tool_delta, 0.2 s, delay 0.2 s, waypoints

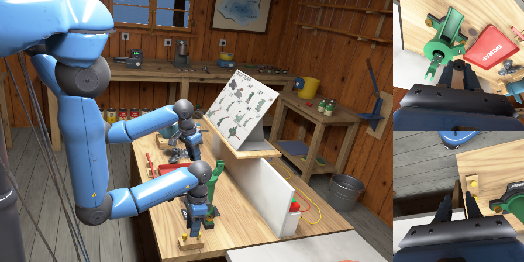R 65 717 811, 0 100 -1, -30 1 96, 34. L 56 587 1088, 28 94 21, -61 1 79, 28. Base. Camera 1623, 4 40 91, 99 -11 0

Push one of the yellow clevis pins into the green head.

R507546510499500500500 L500500500500500500473 B500500500
